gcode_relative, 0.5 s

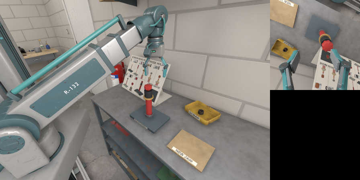R 500 251 1108, 0 0 -100, -90 43 0, 72. Base. Camera 404 -276 1336, -1 87 -50, 100 -4 -9

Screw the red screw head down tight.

M2
